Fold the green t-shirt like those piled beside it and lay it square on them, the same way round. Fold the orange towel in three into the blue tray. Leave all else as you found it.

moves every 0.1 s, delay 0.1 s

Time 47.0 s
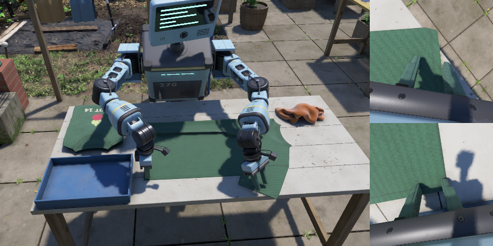C539 R459747470500600500507500400037e410681529 L578746451533588466428500431040e582687543

R500506500 L500505500
R500504500 L500504500
hold
hold
hold
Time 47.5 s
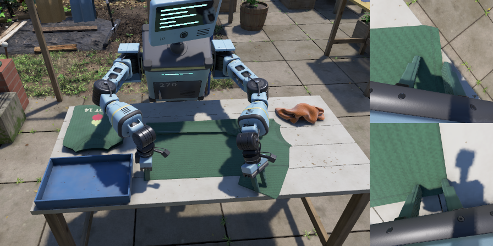C539 R459749470500600500507500400037e410682528 L578749451533588466428500431040e581688543

L501501500
L501501501e501497500
L501502501e502497502
L502502501e502499501
L501502501
hold
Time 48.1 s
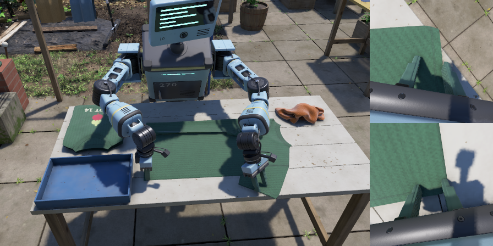C539 R459749470500600500507500400037e410682528 L579749451533588466428500431040e582688543

hold
R500502501500500500493 L501502501500500500493
R500502502500500500490 L502502502500500500490
R500502502 L502502502501500500494
R499502502500500500492 L502502501501500500490
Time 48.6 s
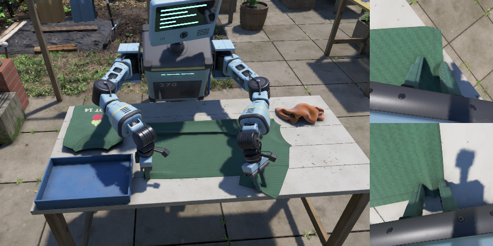C539 R459749471500600500507500400027e410682528 L579749452533588466428500430028e583687543

R499502503 L502502501
R500502502500500500496 L502502502500500500496
R500501502 L502502502
R499501502500500500494e499496500 L503502502500500500494
R499502502 L503502502
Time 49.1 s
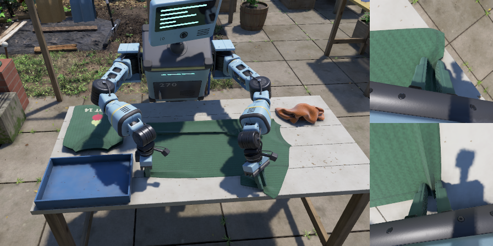C539 R459749472500600500507500400010e408681529 L580749453533588466428500430012e584687544

R500501503500500500497 L502502502501500500496
R499501503 L502502501
R499502502 L502502501500500500500
R500501502 L503502502
R500501502 L503502502
